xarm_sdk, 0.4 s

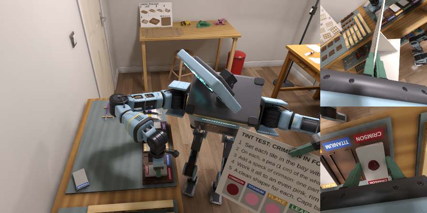R 458 -241 68, 0 0 -100, 93 38 0, 58. L 444 265 367, 18 -75 -64, -84 22 -49, 3. Base. Camera 1049 -22 972, -74 -25 -63, -32 95 -1
right.set_servo_cartesian([457.8, -240.9, 68.2, 180.0, 0.1, 112.3])
right.set_gripper_position(445)
left.set_servo_cartesian([443.8, 265.1, 366.7, -142.3, -36.4, -129.0])
left.set_gripper_position(22)
base.move(0.0, 0.0, 0.0)

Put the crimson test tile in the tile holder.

right.set_servo_cartesian([458.1, -242.1, 63.7, 179.1, 0.6, 112.4])
right.set_gripper_position(399)
left.set_servo_cartesian([443.3, 265.0, 367.8, -141.9, -36.3, -129.2])
left.set_gripper_position(30)
base.move(-0.2, 0.0, 0.0)
